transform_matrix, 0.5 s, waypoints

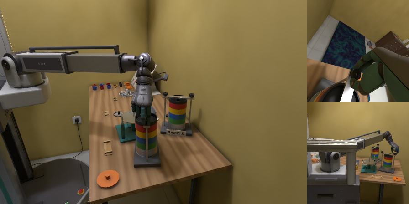R 485 -664 1017, 0 1 -100, -54 -84 0, 24, tips 16 29 122, 24 67 123, 6 68 123, -8 31 75, -17 31 64. Base. Camera 204 -1240 1376, 43 80 -40, 88 -47 0
matrix: 0.844 -0.537 -0.003 0.485 -0.537 -0.844 0.007 -0.664 -0.006 -0.004 -1.000 1.017; gripper: 0.024; thumb: 0.016 0.029 0.122; index: 0.024 0.067 0.123; middle: 0.006 0.068 0.123; ring: -0.008 0.031 0.075; little: -0.017 0.031 0.064
base: 0.000 0.000 0.000

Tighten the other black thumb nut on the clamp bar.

matrix: 0.876 0.482 -0.005 0.484 0.482 -0.876 0.007 -0.663 -0.001 -0.009 -1.000 1.017; gripper: 0.030; thumb: 0.016 0.026 0.122; index: 0.024 0.070 0.123; middle: 0.006 0.071 0.123; ring: -0.008 0.031 0.076; little: -0.017 0.032 0.068
